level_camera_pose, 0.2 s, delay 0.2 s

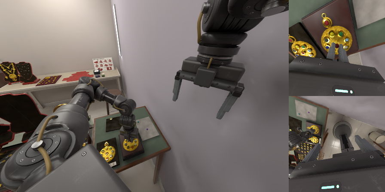R 147 175 216, 0 100 0, 78 0 -62, 110. L -96 631 380, 0 100 0, 97 0 -26, 12. Base. Camera 714, 0 56 83, 100 0 0
R537544304500600500578500438110 L476658345500600500597500474012 B500500500

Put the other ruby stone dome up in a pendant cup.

L476661345500600500597500474000
